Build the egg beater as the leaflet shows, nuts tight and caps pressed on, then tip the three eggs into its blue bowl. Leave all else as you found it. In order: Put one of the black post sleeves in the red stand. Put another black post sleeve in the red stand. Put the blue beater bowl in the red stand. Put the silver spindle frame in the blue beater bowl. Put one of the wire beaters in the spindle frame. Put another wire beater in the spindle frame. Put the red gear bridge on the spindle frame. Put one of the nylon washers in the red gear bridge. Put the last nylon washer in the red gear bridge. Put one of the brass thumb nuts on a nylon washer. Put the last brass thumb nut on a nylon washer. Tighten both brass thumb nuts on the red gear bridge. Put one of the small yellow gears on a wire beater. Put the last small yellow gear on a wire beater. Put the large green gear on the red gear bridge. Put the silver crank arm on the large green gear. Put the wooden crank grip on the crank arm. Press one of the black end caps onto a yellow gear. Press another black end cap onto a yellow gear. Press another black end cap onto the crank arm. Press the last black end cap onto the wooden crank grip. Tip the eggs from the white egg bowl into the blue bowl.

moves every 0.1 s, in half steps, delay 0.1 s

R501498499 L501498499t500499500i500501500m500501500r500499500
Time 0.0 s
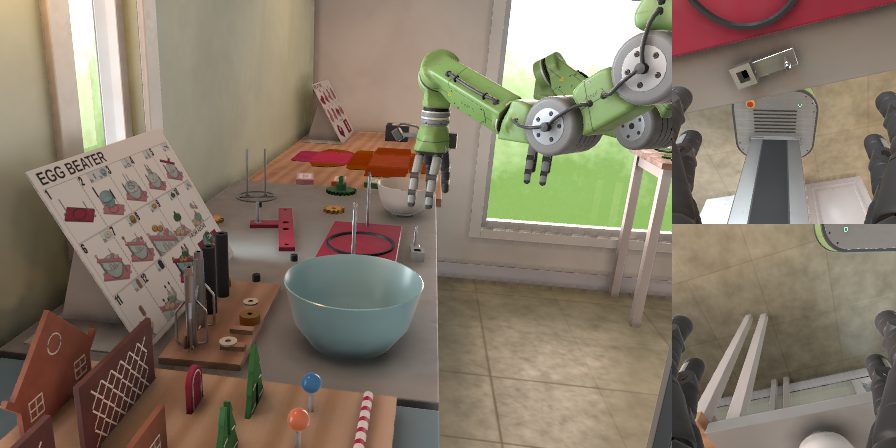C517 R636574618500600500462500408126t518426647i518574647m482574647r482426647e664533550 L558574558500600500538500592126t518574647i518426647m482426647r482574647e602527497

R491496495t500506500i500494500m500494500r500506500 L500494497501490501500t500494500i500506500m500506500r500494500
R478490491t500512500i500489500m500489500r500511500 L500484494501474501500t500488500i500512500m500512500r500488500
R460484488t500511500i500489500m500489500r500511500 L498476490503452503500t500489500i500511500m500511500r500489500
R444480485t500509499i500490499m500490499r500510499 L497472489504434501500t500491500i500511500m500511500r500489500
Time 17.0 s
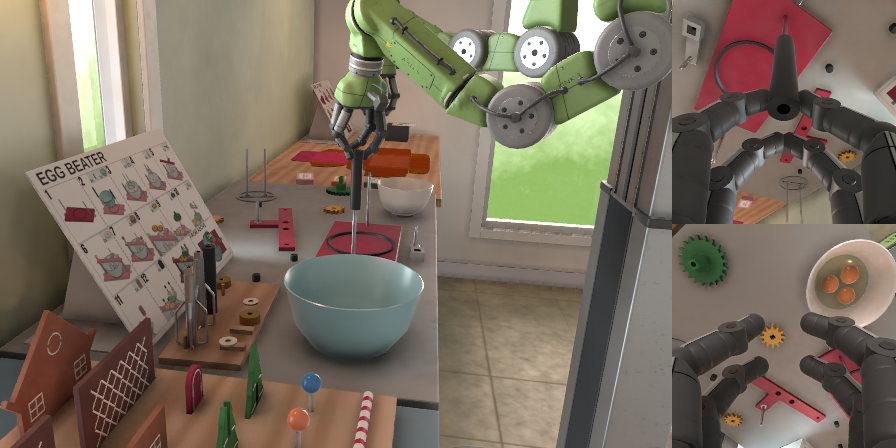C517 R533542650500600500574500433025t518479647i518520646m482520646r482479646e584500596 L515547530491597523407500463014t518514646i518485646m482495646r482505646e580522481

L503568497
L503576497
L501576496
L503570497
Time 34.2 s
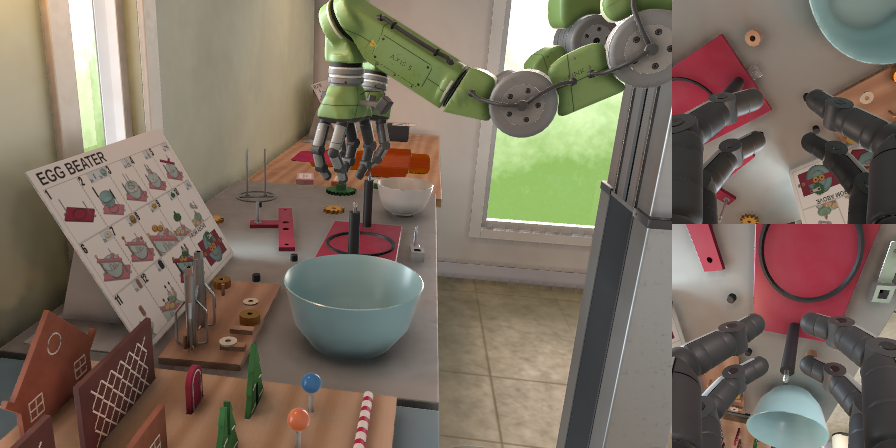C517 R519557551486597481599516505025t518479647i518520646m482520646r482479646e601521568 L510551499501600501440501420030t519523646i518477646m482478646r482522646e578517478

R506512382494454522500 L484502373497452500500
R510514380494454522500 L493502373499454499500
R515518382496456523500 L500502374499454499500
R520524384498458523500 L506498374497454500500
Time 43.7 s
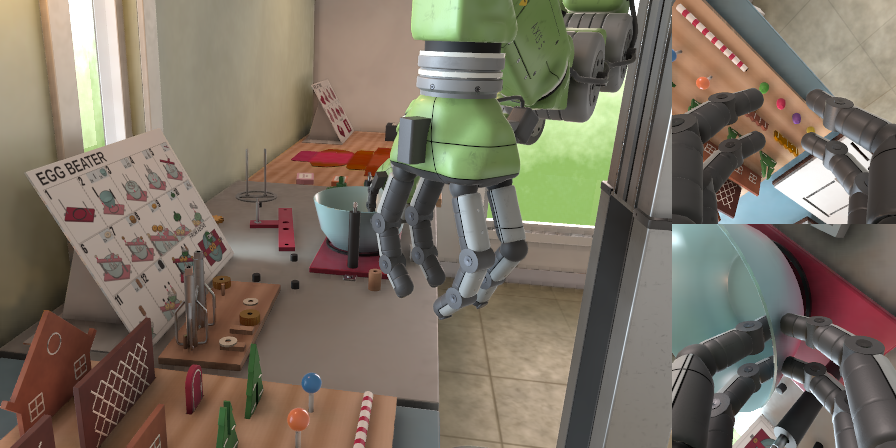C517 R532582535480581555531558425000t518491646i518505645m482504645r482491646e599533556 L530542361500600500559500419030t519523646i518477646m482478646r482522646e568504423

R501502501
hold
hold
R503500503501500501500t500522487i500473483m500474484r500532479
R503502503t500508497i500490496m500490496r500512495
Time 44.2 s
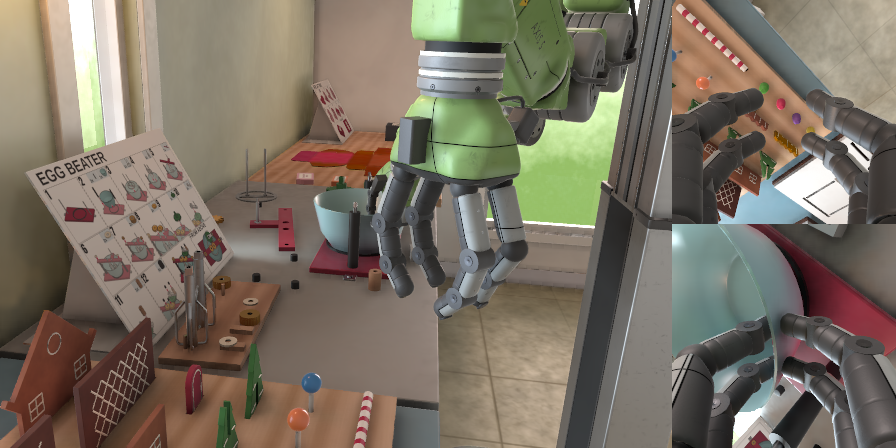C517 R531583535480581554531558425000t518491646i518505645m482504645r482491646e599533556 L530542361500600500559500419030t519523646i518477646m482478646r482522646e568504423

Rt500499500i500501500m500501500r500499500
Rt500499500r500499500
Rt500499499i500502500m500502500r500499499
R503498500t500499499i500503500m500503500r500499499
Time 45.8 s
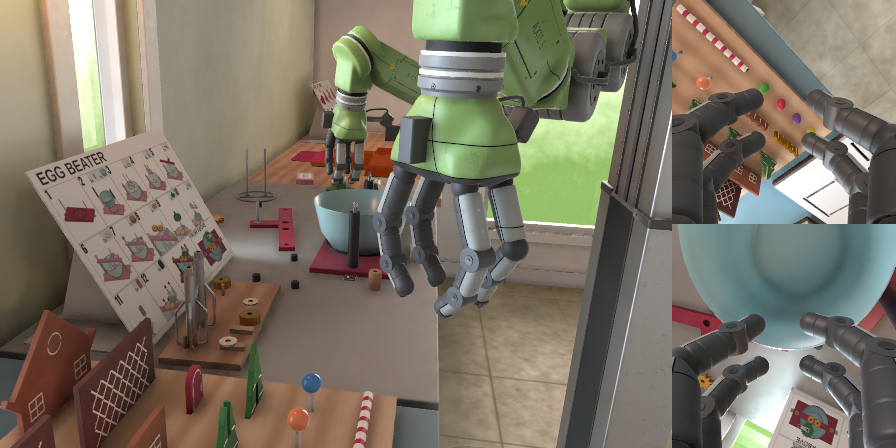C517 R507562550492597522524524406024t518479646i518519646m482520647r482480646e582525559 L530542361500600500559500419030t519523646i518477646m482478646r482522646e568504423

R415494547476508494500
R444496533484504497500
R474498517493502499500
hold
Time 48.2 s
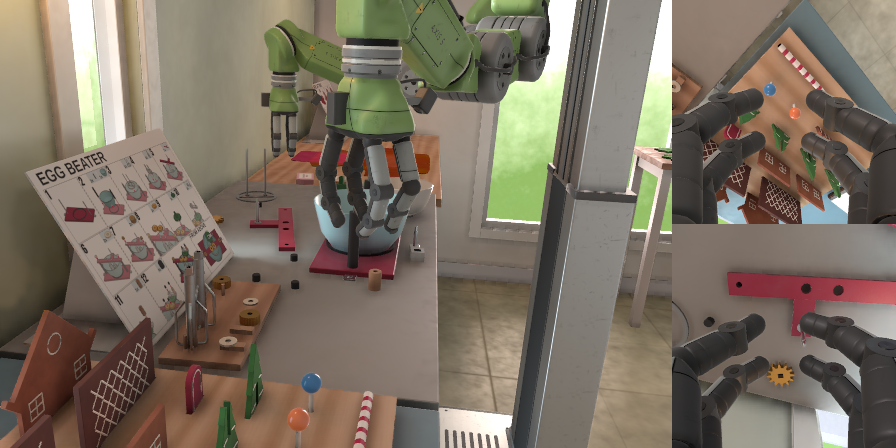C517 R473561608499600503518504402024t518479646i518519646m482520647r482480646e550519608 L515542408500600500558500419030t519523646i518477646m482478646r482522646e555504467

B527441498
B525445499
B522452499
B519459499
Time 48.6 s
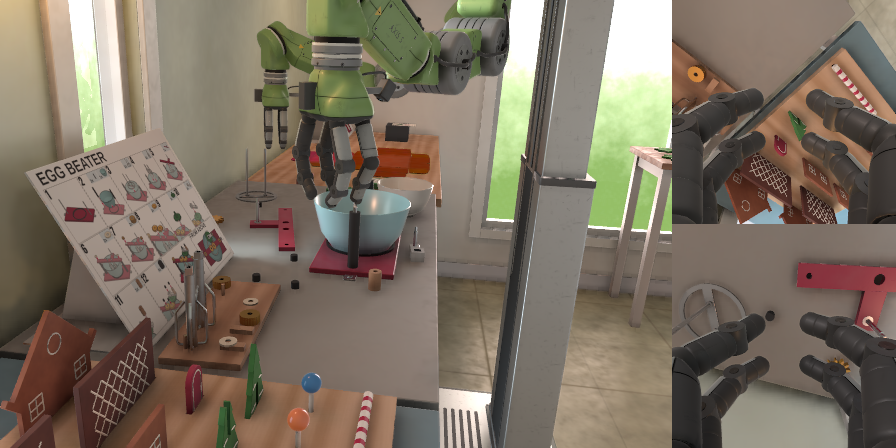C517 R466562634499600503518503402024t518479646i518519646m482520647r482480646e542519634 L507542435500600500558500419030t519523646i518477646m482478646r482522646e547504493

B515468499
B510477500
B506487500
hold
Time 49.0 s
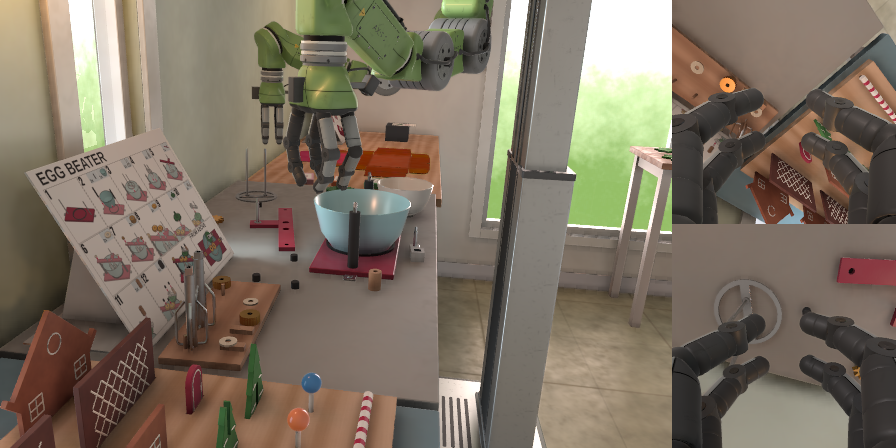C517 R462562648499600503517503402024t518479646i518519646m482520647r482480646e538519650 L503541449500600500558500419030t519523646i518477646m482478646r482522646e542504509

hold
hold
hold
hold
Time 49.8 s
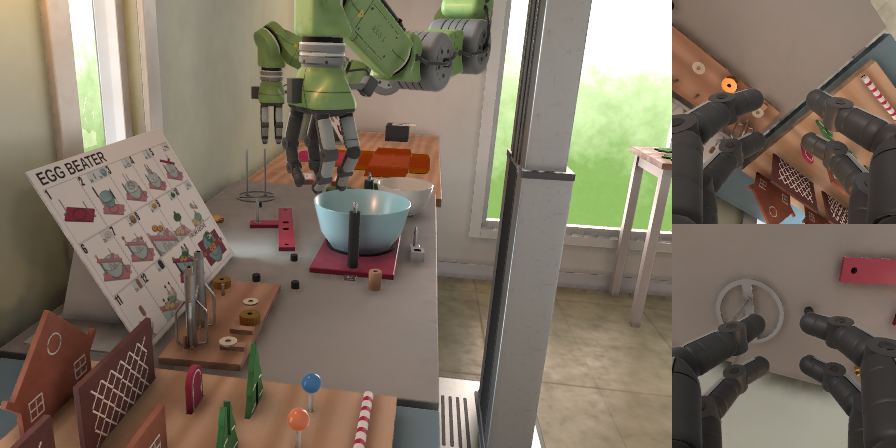C517 R462562648499600503517503402024t518479646i518519646m482520647r482480646e537519651 L502542449500600500558500418030t519523646i518477646m482478646r482522646e542504510

hold
R485496516t500501500i500498500m500498500r500502500
R467498537497500500500t500504500i500496500m500496500r500504500
R451506558496502499500
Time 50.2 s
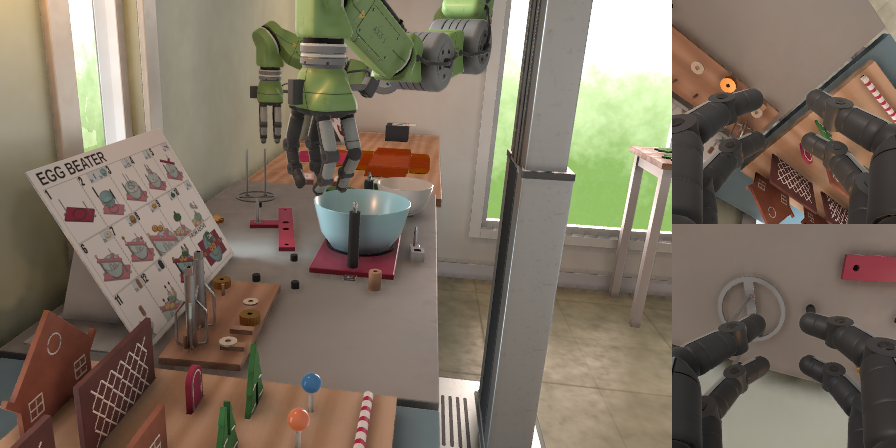C517 R460561649499600503517504402023t518480646i518519646m482519647r482481646e536518651 L503542448500600500558500419030t519523646i518477646m482478646r482522646e542504510

R449516567496502499500t500499500i500499500m500499500r500501500
R456518558497502500500t500505498i500491497m500490497r500509497
R471516544t500502500i500499500m500499500r500501500
R489508525499500501500t500504499i500494498m500494498r500506498
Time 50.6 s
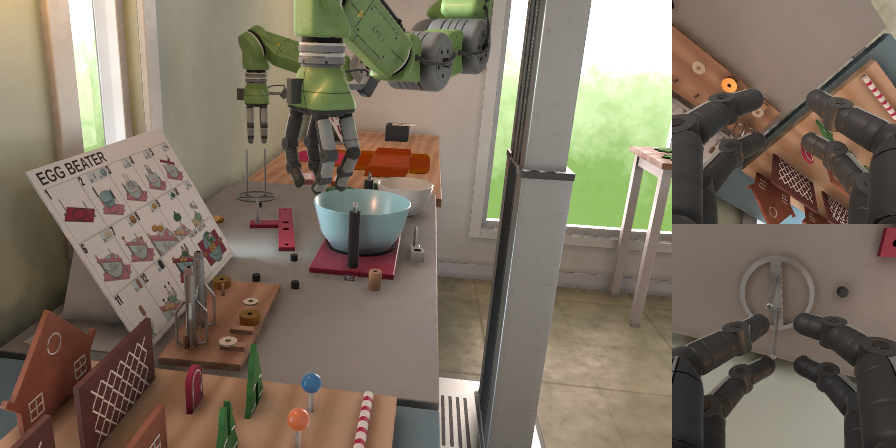C517 R450565661501600500516500401013t518484645i518513645m482513645r482487645e527513657 L502542448500600500558500419030t519523646i518477646m482478646r482522646e542504510

Rt500509497i500487495m500487495r500513495
Rt500499501i500503501m500503501r500497501
hold
R501500501r500492503
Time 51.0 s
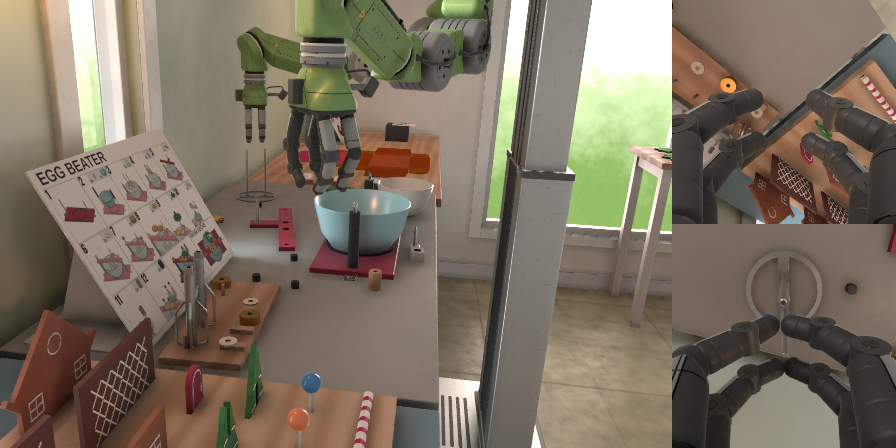C517 R449565663500600500516500401005t518488645i518509644m482509645r482490644e525512658 L503542448500600500558500419030t519523646i518477646m482478646r482522646e542504510

hold
R501506501
R501518501
R504530501
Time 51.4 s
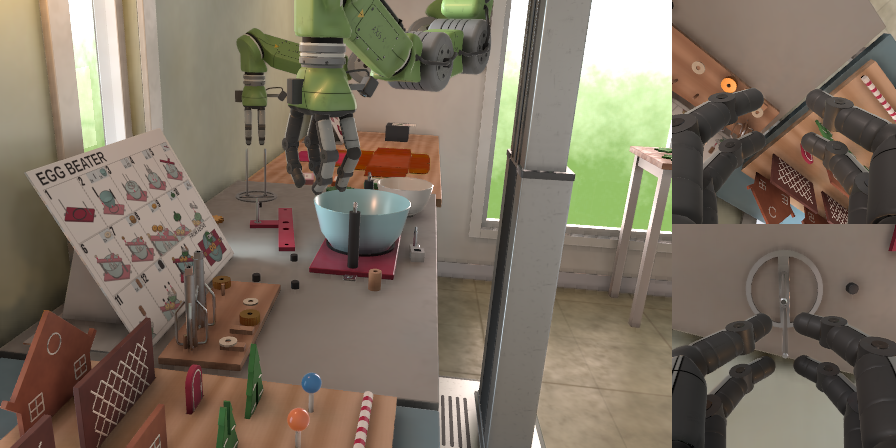C517 R449566663500600500516500401015t518484646i518515646m482515646r482485646e525512658 L502542448500600500558500419030t519523646i518477646m482478646r482522646e542504510

R504536501
R504534501
R501526501
R501518501
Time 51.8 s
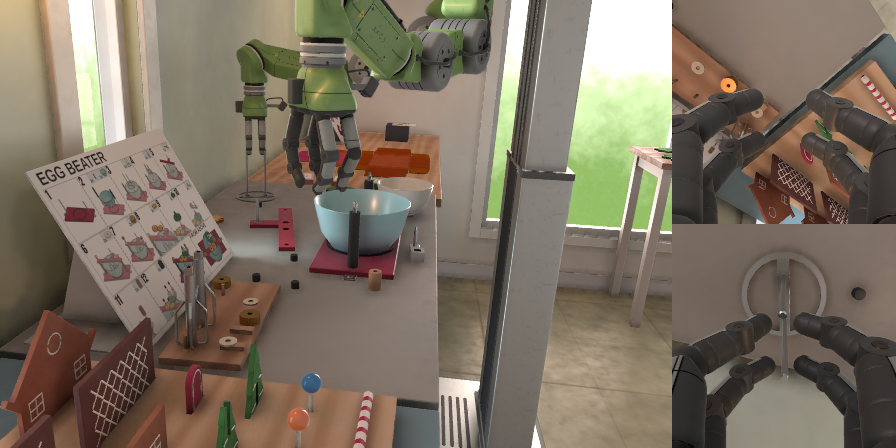C517 R449574663500600500516500401015t518484647i518515646m482515646r482485646e526514658 L503542448500600500558500419030t519523646i518477646m482478646r482522646e542504510

R503510503
R503504503
hold
hold
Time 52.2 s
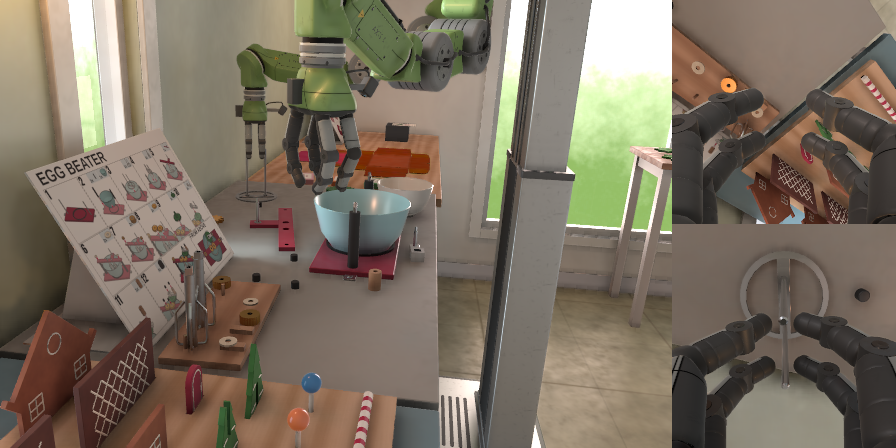C517 R449576663500600500516500401015t518484647i518515646m482515646r482485646e526514658 L502542448500600500558500419030t519523646i518477646m482478646r482522646e542504510

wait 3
R504496501
hold
hold
R503498503
hold
Rt500503500i500498500m500498500r500502500
Rt500505500i500496500m500495500r500504500
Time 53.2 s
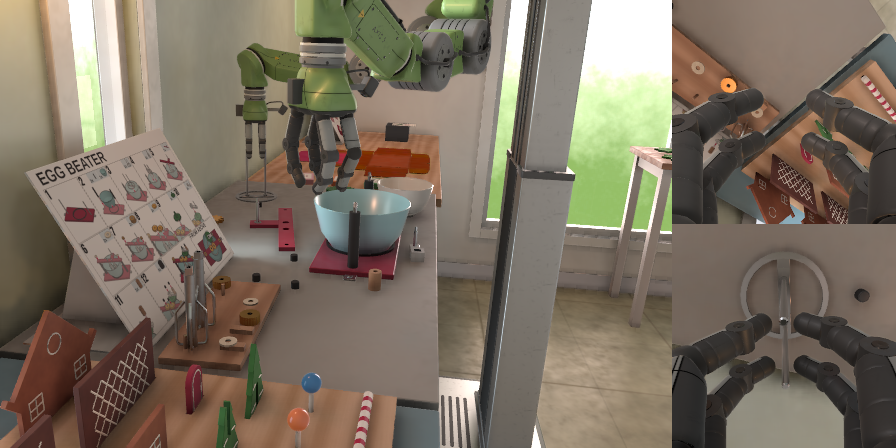C517 R449576663500600500516500401015t518484647i518515646m482515646r482485646e526515658 L502542448500600500558500419030t519523646i518477646m482478646r482522646e542504510

Rt500505500r500504500
Rt500505500i500496500m500495500r500504500
Rt500505500i500496500m500495500r500504500
Rt500505500i500496500m500495500r500504500
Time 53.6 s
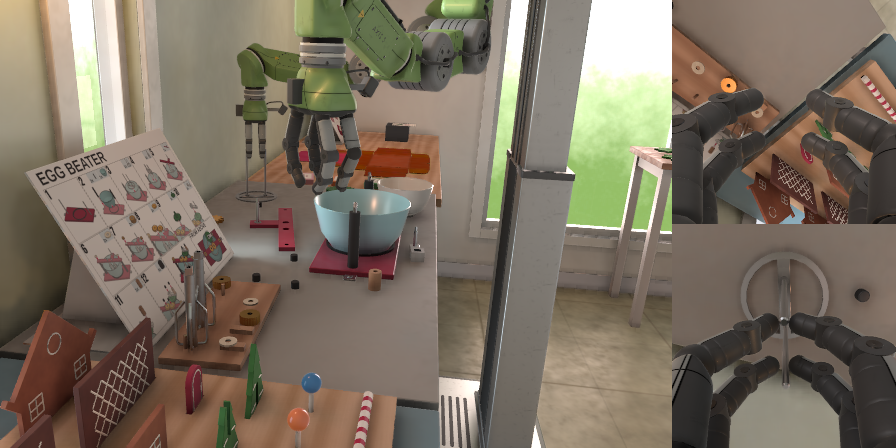C517 R449576663500600500516500401005t518490647i518511646m482510646r482489646e526515658 L502542448500600500558500419030t519523646i518477646m482478646r482522646e542504510

Rt500504500i500496500m500495500r500505500
Ri500496500r500505500
Rt500505497i500494497m500493496r500506497
Rt500514492i500480489m500479488r500519489
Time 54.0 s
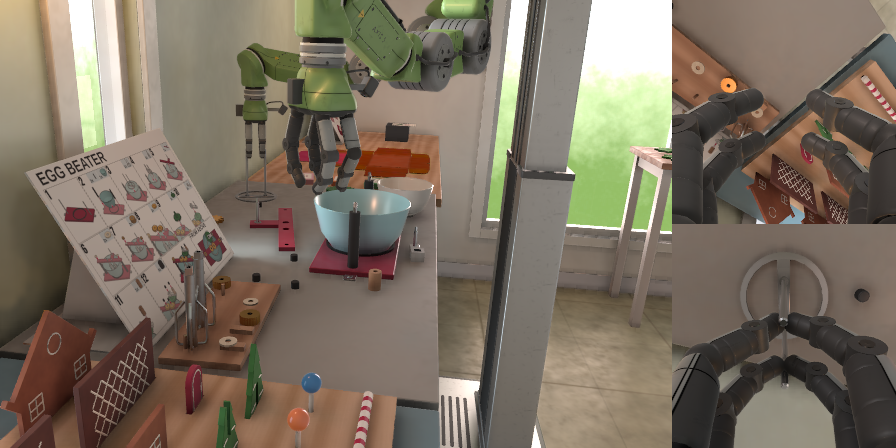C517 R449575663500600500516500401000t518494647i518508647m482507647r482493647e526515658 L503542448500600500558500419030t519523646i518477646m482478646r482522646e542504510

Rt500520487i500472482m500470480r500528481
Rt500519489m500473483r500526483
R503494503i500474484r500526484
R504480501
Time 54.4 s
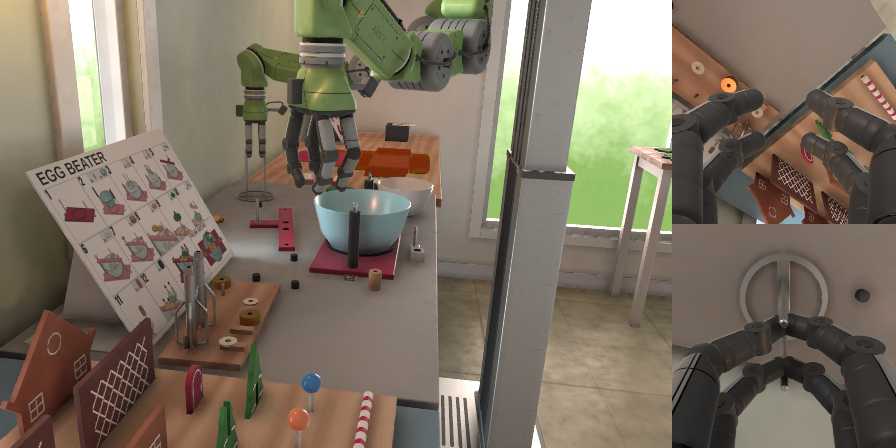C517 R449576663500600500516500401000t518497645i518505645m482504645r482495645e526515658 L502542448500600500558500419030t519523646i518477646m482478646r482522646e542504510

R505464497
R516462482
R532470461t501520488i500471482m500472482r500528482
R550468438t501523486i500468478m500468478r500531479
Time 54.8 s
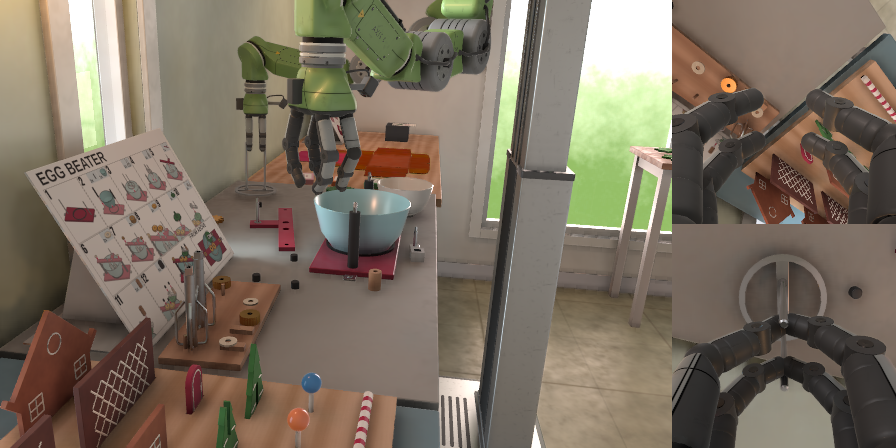C517 R450570661500600500516500401000t517496645i518506645m482504645r482495645e527515658 L502542448500600500558500419030t519523646i518477646m482478646r482522646e542504510

R565462418500498500500t501525484i500465475m500465474r500534475
R573460407500492500500t501526482i500463473m500463472r500536473
R577460402499484499500
R574458402500476497500
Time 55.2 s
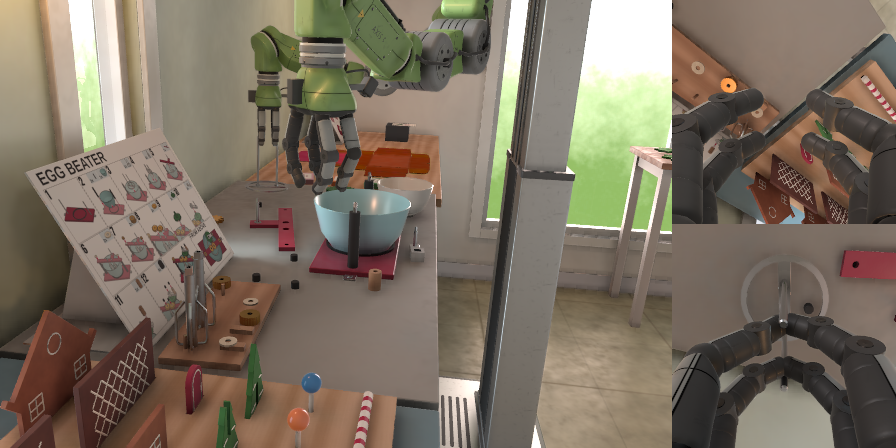C517 R462563645499600500519501402000t517497645i518506645m482503645r482496645e537520651 L502542448500600500558500419030t519523646i518477646m482478646r482522646e542504510

R574458402500468497500
R574458402499464499500
R574458402499460499500
R574456402500458497500
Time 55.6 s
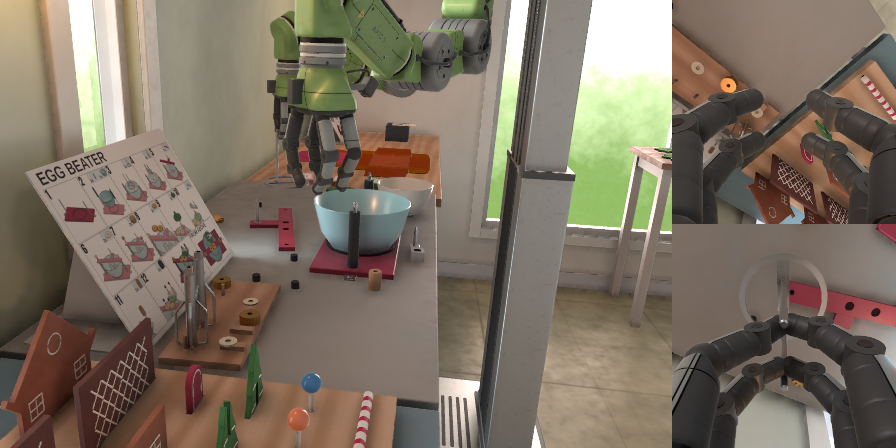C517 R477555625499600500538501408000t517497645i518506645m482504645r482495645e547519644 L502542448500600500558500419030t519523646i518477646m482478646r482522646e542504510

R575456401500456497500
R575458401500456497500
R574460400499454499500
R574466400499454499500
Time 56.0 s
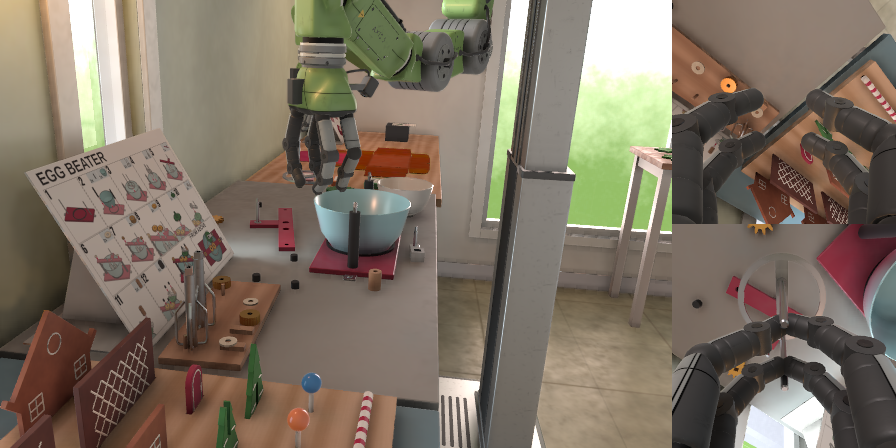C517 R492546604499600501564501424000t517497645i518506645m482504645r482495645e555512638 L503542448500600500558500419030t519523646i518477646m482478646r482522646e542504510

R575472398499454499500
R575482398499456499500
R574494397499456499500
R572516401500458500500
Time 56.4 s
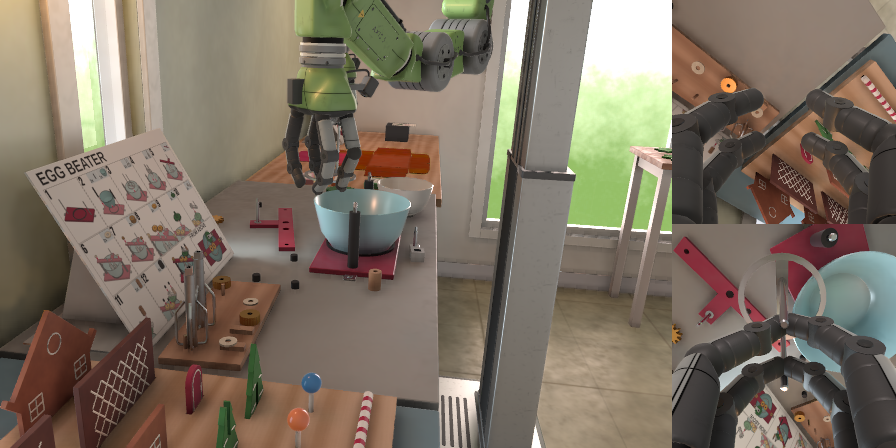C517 R506540583499600500586501448000t518497645i518506645m482504645r482495645e560506631 L502542448500600500558500419030t519523646i518477646m482478646r482522646e542504510

R567540407500462500500
R554568428499466499500
R538588451499472499500
R521584476497480500500
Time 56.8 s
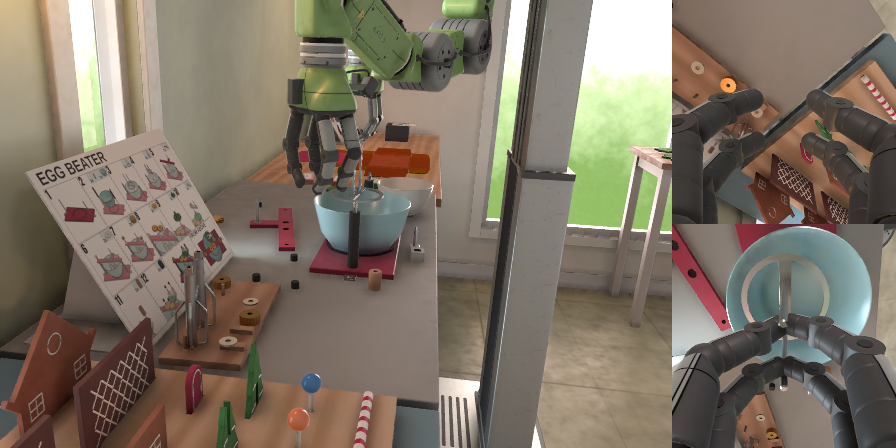C517 R520548563500600501597501474000t518497645i518506645m482504645r482495645e563511622 L503542448500600500558500419030t519523646i518477646m482478646r482522646e542504510

R508564491497486500500
R503534500
hold
hold
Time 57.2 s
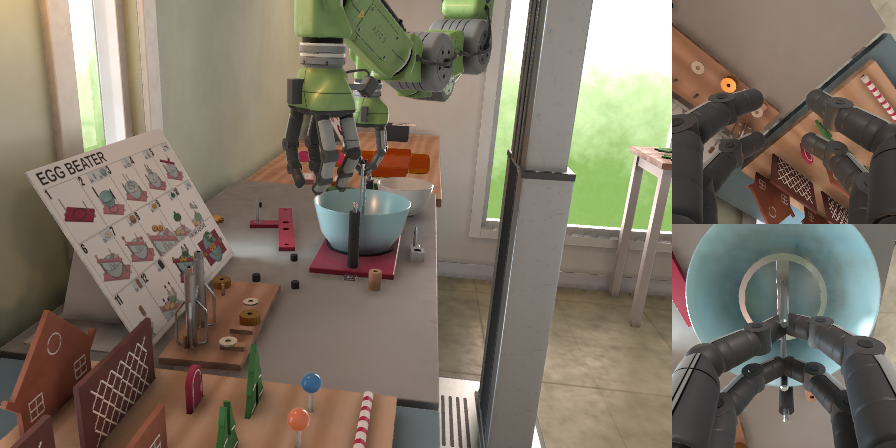C517 R522562560500600501599500485000t518497645i518506645m482504645r482495645e564519621 L502542448500600500558500419030t519523646i518477646m482478646r482522646e542504510

R503498503499500501500
hold
Re504452504
hold
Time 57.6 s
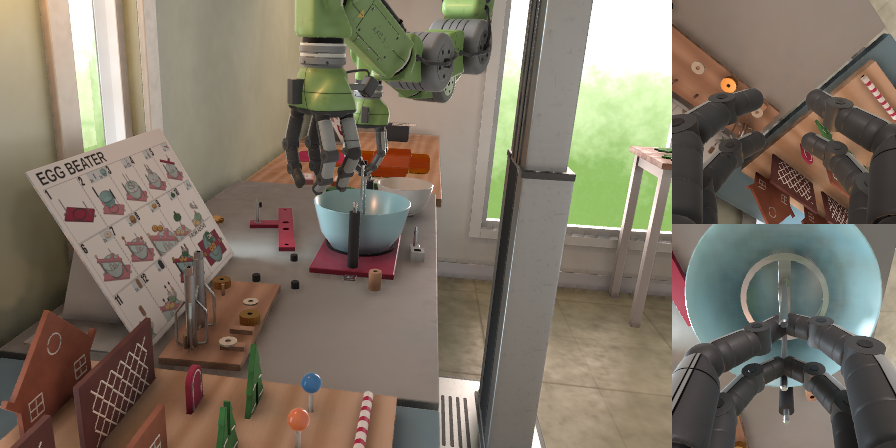C517 R522562560500600500599500485000t518497645i518506645m482504645r482495645e564520622 L503542448500600500558500419030t519523646i518477646m482478646r482522646e542504510

hold
R501514501501498499500
R500528500503498497500
R501532501
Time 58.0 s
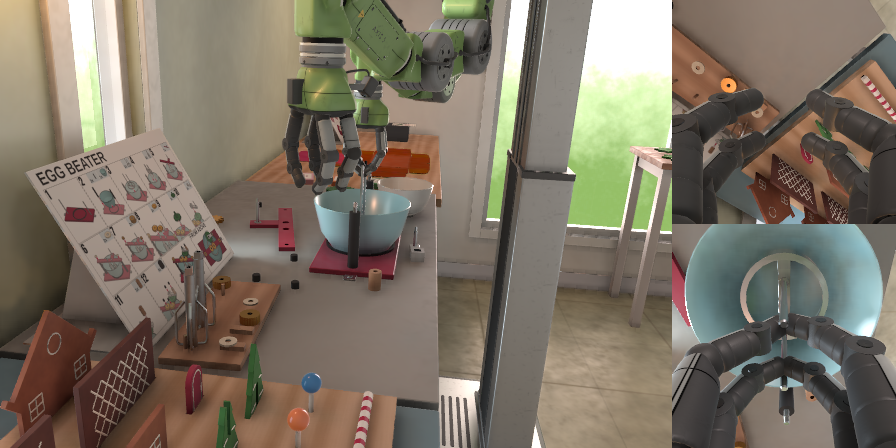C517 R522563560500600500599500486000t518497645i518506645m482504645r482495645e564520622 L502542448500600500558500419030t519523646i518477646m482478646r482522646e542504510

R501526501
R503520503
R501516501
R501512501
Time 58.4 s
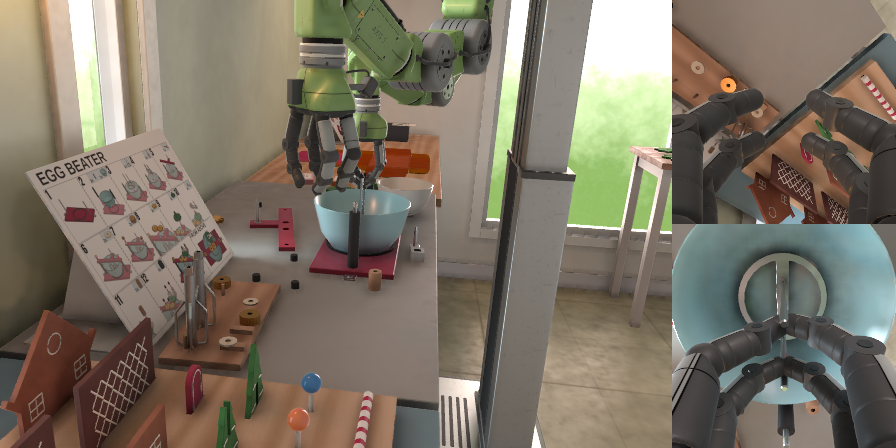C517 R522569560501600501599499486000t518497645i518506645m482504645r482495645e564522622 L502542448500600500558500419030t519523646i518477646m482478646r482522646e542504510

R503508503
R503504503
hold
hold
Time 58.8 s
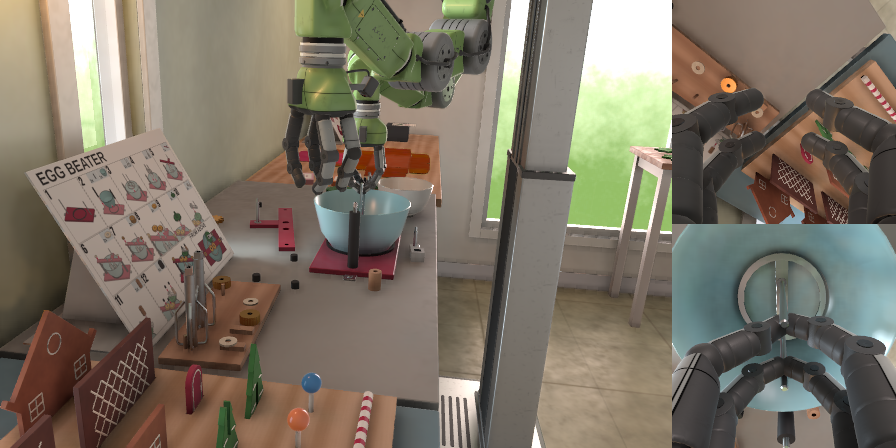C517 R522572560501600501599499486000t518497645i518506645m482504645r482495645e564523622 L502542448500600500558500419030t519523646i518477646m482478646r482522646e542504510

hold
R501500501t501522485i500468477m500468476r500532477
Rt501503495i500488491m500489491r500511492
Rt501481501i500515500m500516500r500484500
Rt501473502i500526502m500527502r500474502
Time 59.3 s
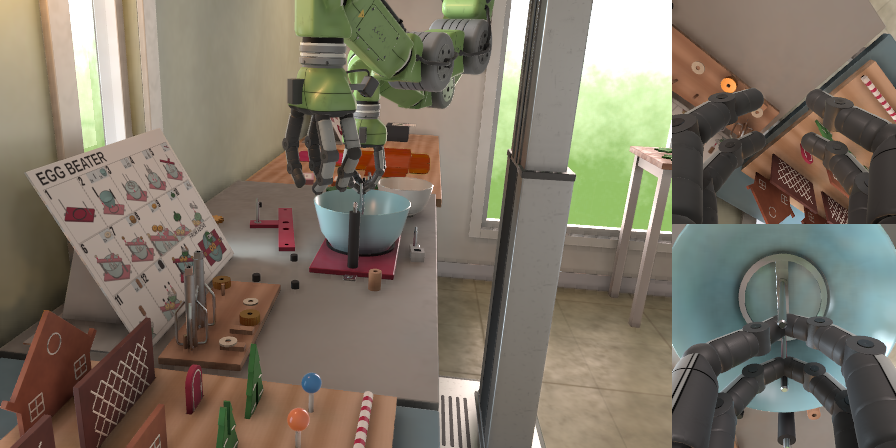C517 R522572560501600501599499486000t518495644i518505644m482504644r482495644e564523622 L502542448500600500558500419030t519523646i518477646m482478646r482522646e542504510

Rt501474503i500529504m500528504r500473504
R503496503t500487501i500517502m500517502r500484502
R503482503t500497500i500506500m500506500
R503468503r500499500
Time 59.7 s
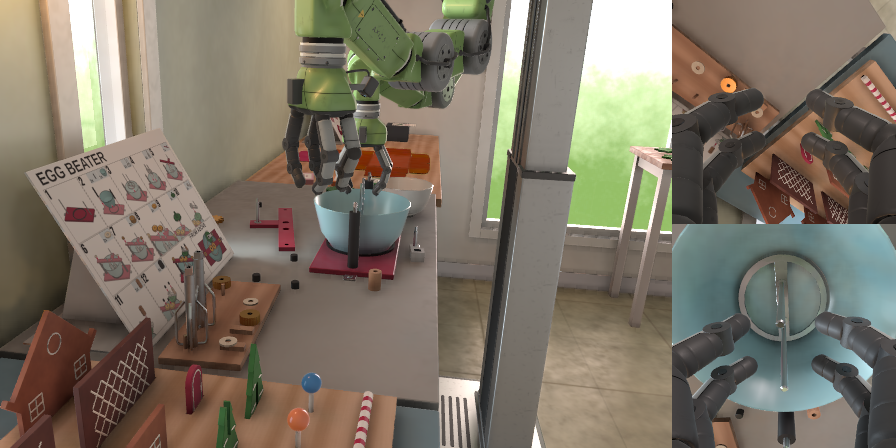C517 R522571560501600501599499486047t519468647i518531647m482531647r482470647e564523622 L502542448500600500558500419030t519523646i518477646m482478646r482522646e542504510

R502460507
R498464517501502499500
R491472546501514499500
R486480576500528500500
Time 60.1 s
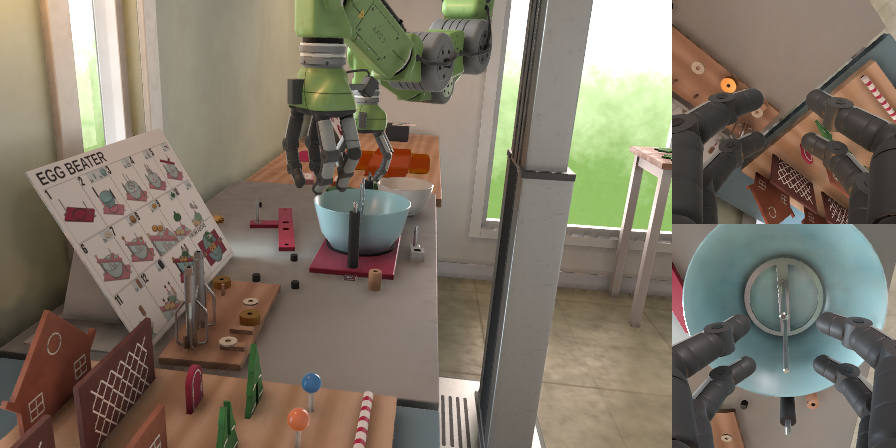C517 R522564562501600501599499485046t519469646i518531646m482531647r482469647e564521622 L503542448500600500558500419030t519523646i518477646m482478646r482522646e542504510

R483486603500542500500
R481486617501552501500
R479486623501560501500
R477486625503564500500
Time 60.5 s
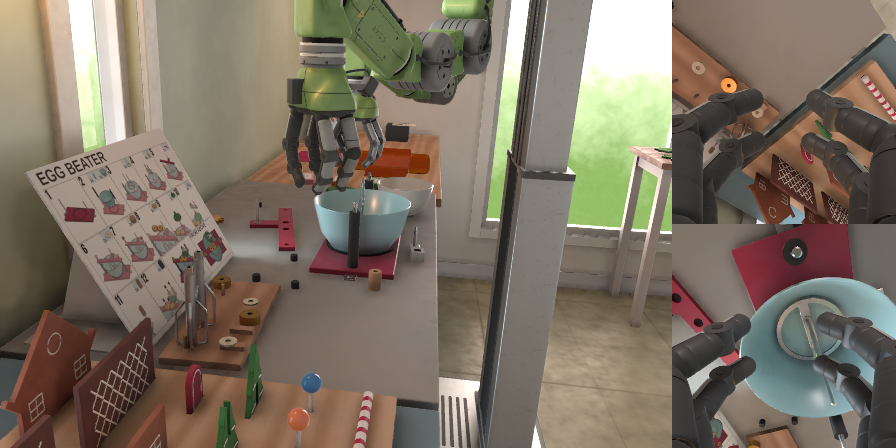C517 R517561583501600500589499455046t519469646i518531646m482531647r482469647e567522634 L502542448500600500558500419030t519523646i518477646m482478646r482522646e542504510

R476488623503570500500
R476488623503574500500
R477490625503576500500
R476490626503578500500
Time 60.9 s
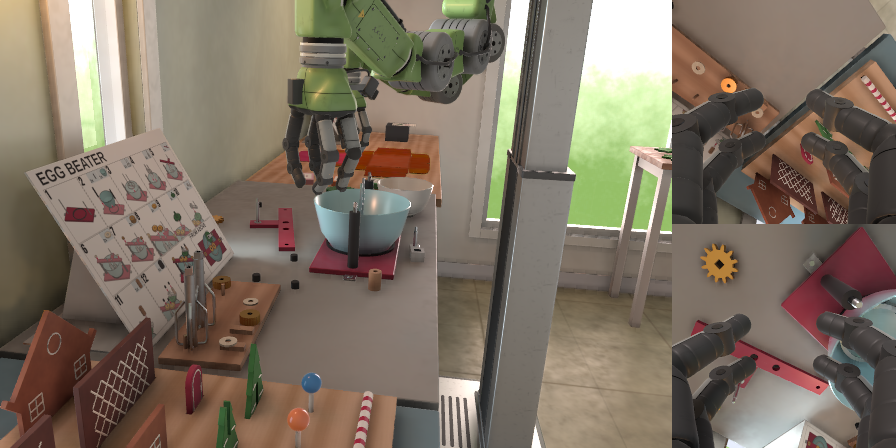C517 R512558608501600500556499417046t519469646i518531646m482531647r482469647e572523645 L503542448500600500558500419030t519523646i518477646m482478646r482522646e542504510

R476490626503582503500
R476490626503584503500
R476492626503584500500
R476492626503586500500
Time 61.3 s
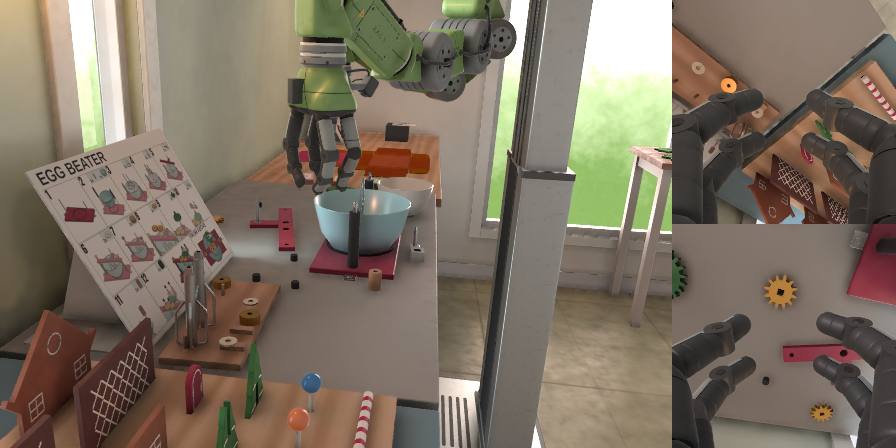C517 R507556634501600500502500400046t519469646i518531646m482531647r482469647e576521651 L503542448500600500558500419030t519523646i518477646m482478646r482522646e542504510

R477496625503586500500
R476498626501586501500
R477502627501584501500
R482504629503582500500
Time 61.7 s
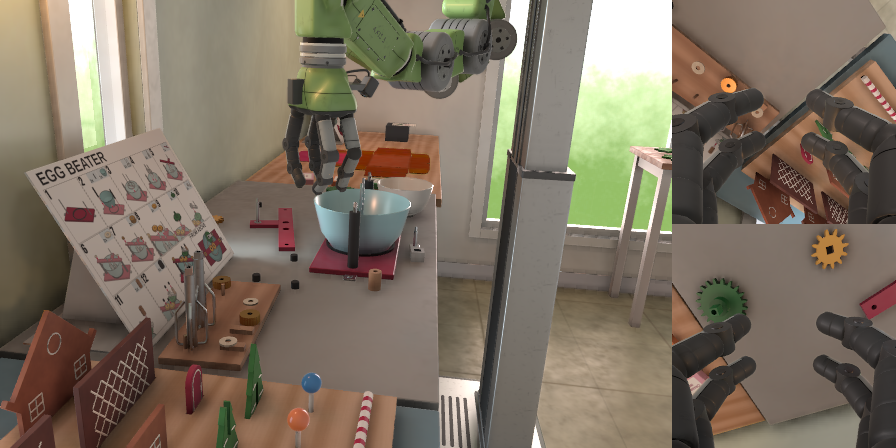C517 R501555659501600499444500417046t519469646i518531646m482531647r482469647e574520655 L502542448500600500558500419030t519523646i518477646m482478646r482522646e542504510

R492512627503580500500
R503516626501580501500
R521518623503576503500
R537516621504574501500
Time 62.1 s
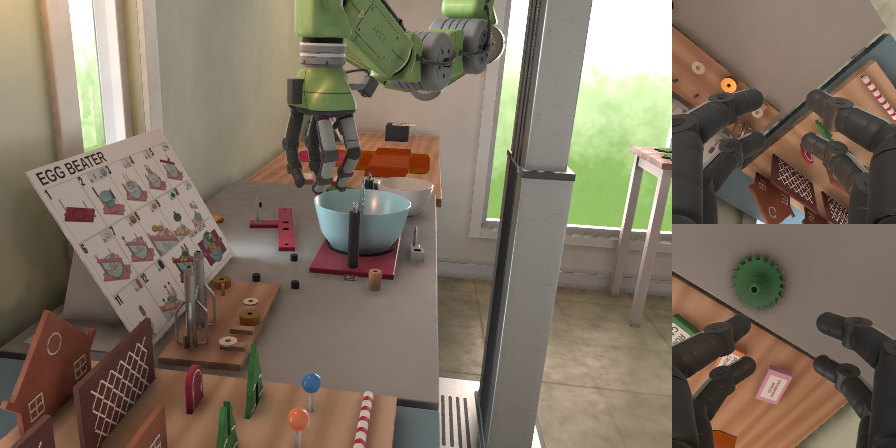C517 R500558684500600499408500460046t519469646i518531646m482531647r482469647e568522660 L502542448500600500558500419030t519523646i518477646m482478646r482522646e542504510

R549514619503570500500
R555510616500564500500
R556508612501558501500
R554506605503552500500
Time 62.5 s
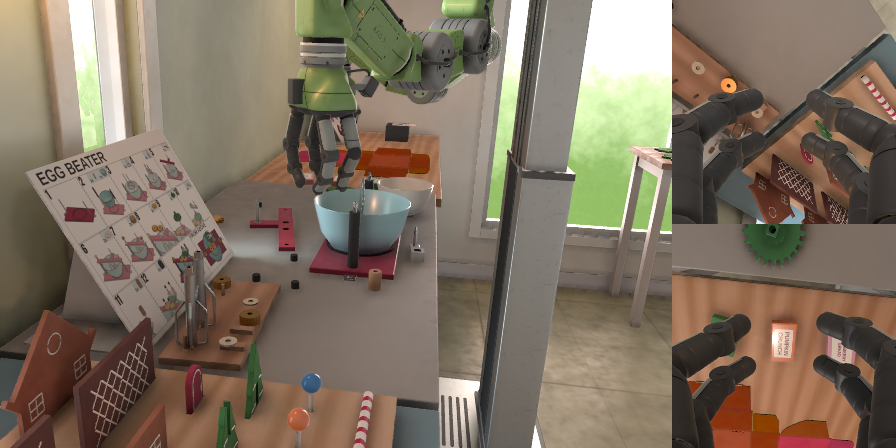C517 R510560708500600499400500507046t519469646i518531646m482531647r482469647e568525666 L503542448500600500558500419030t519523646i518477646m482478646r482522646e542504510

R543504584501538499500
R533504559500524500500
R519502530501512501500
R508500512503506500500
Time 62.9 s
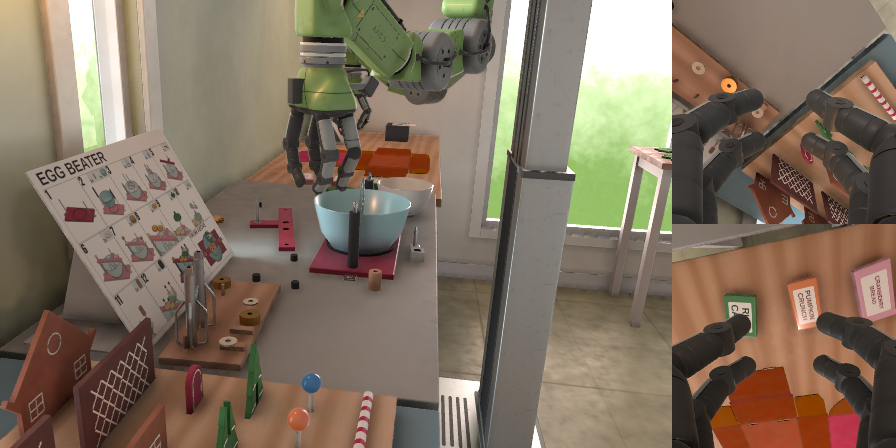C517 R518562723500600499405500531046t519469646i518531646m482531647r482469647e568526673 L502542448500600500558500419030t519523646i518477646m482478646r482522646e542504510

R503498503
hold
hold
hold
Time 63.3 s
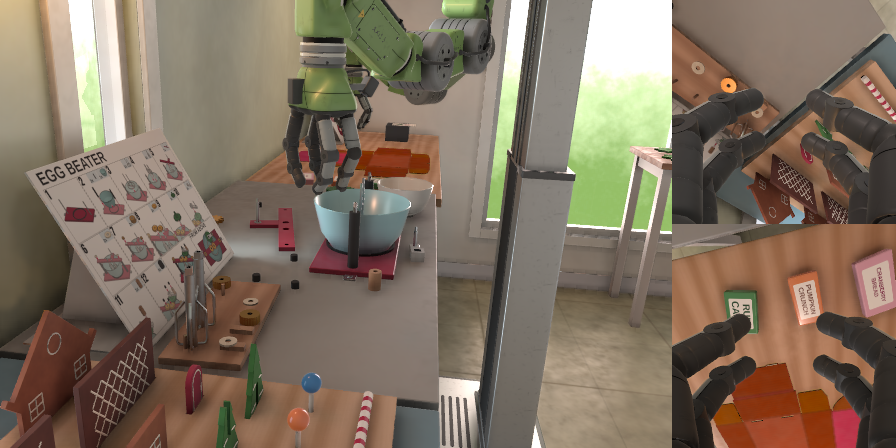C517 R518561724500600500405500532046t519469646i518531646m482531647r482469647e568527673 L503542448500600500558500419030t519523646i518477646m482478646r482522646e542504510

hold
B499502500
B497508500
B494517500
B490526500
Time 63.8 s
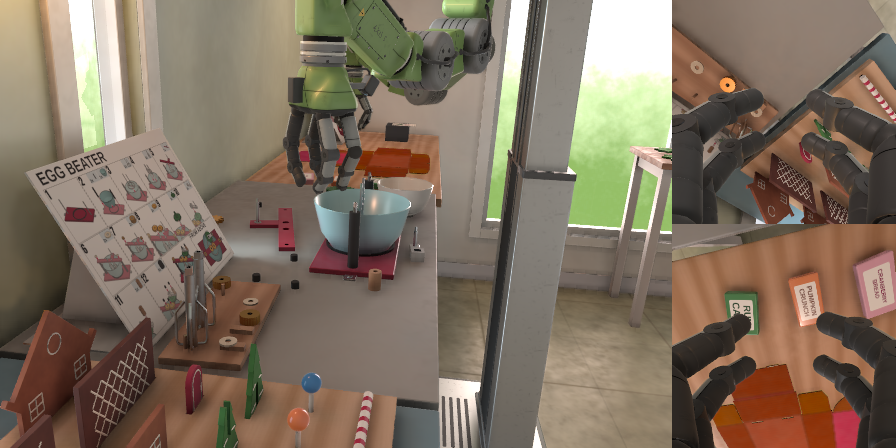C517 R518562723500600500405500532046t519469646i518531646m482531647r482469647e568527672 L503541447500600500558500419030t519523646i518477646m482478646r482522646e542504509

B486534500
B483542500
B481549501
B480554501
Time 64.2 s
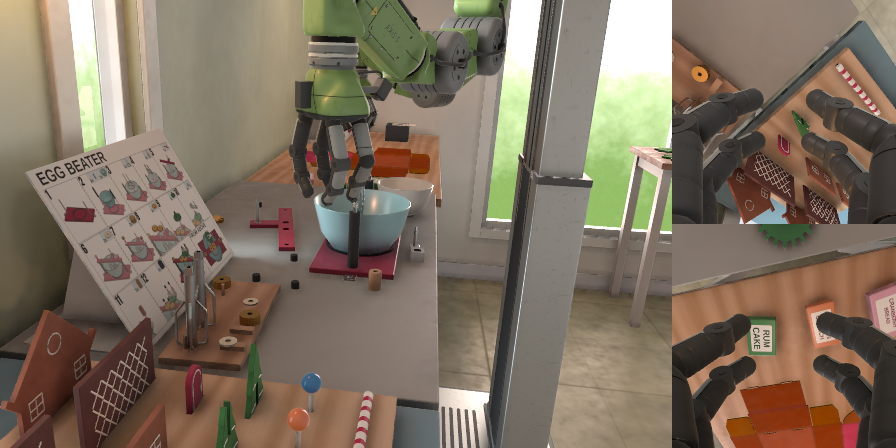C517 R522562707500600500405500532046t519469646i518531646m482531647r482469647e572527658 L507542431500600500558500419030t519523646i518477646m482478646r482522646e545504495

B478557500
B477559500
B476561500
B476560501
